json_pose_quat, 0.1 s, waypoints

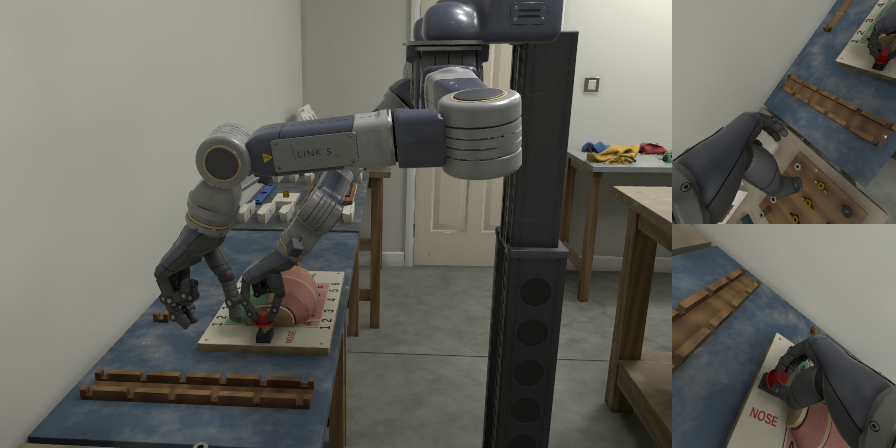R 411 132 54, -1 0 -100, 100 -6 -1, 13, tips 16 32 124, 24 61 125, 7 60 125, -10 41 56, -22 41 51. L 414 458 201, -25 8 -97, -91 33 26, 66, tips 15 -6 124, 24 -87 126, 6 -88 125, -10 -40 66, -21 -39 60. Base. Camera 171 1220 553, 8 -96 -27, -100 -9 -1
{"right": {"position": [0.411, 0.132, 0.054], "rotation": [0.004, -0.727, -0.686, 0.001], "gripper": 0.013, "thumb": [0.016, 0.032, 0.124], "index": [0.024, 0.061, 0.125], "middle": [0.007, 0.060, 0.125], "ring": [-0.010, 0.041, 0.056], "little": [-0.022, 0.041, 0.051]}, "left": {"position": [0.414, 0.458, 0.201], "rotation": [0.077, 0.567, -0.813, -0.106], "gripper": 0.066, "thumb": [0.015, -0.006, 0.124], "index": [0.024, -0.087, 0.126], "middle": [0.006, -0.088, 0.125], "ring": [-0.010, -0.040, 0.066], "little": [-0.021, -0.039, 0.060]}, "base": [0.000, 0.000, 0.000]}

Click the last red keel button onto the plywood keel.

{"right": {"position": [0.410, 0.132, 0.053], "rotation": [0.001, -0.721, -0.693, 0.000], "gripper": 0.000, "thumb": [0.018, 0.057, 0.114], "index": [0.021, 0.048, 0.120], "middle": [0.005, 0.046, 0.119], "ring": [-0.010, 0.043, 0.056], "little": [-0.021, 0.040, 0.052]}, "left": {"position": [0.414, 0.459, 0.201], "rotation": [0.075, 0.565, -0.815, -0.107], "middle": [0.006, -0.087, 0.125], "ring": [-0.010, -0.040, 0.065], "little": [-0.021, -0.039, 0.059]}}
